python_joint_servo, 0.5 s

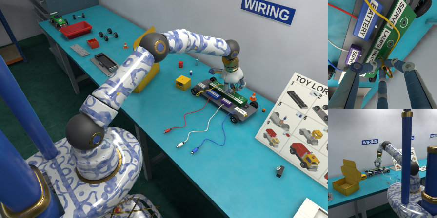R joints -12 60 -31 60 36 50 -20, 744 -22 78, 31 1 -95, 95 0 31, 8, tips 0 -11 145, 12 7 144, -10 7 144. Torso joints 506. Base. Camera -21 -530 790, 42 59 -69, 79 -61 -5
arm.servo_j([-0.214, 1.039, -0.537, 1.041, 0.621, 0.879, -0.353])
arm.gripper.move(0.008)
arm.move_thumb(0.000, -0.011, 0.145)
arm.move_index(0.012, 0.007, 0.144)
arm.move_middle(-0.010, 0.007, 0.144)
torso.move(0.506)
base.move(0.000, 0.000, 0.000)

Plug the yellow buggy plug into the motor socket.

arm.servo_j([-0.209, 1.062, -0.525, 1.047, 0.626, 0.855, -0.358])
arm.gripper.move(0.000)
arm.move_thumb(0.000, 0.003, 0.137)
arm.move_index(-0.007, -0.004, 0.132)
arm.move_middle(0.008, -0.004, 0.132)
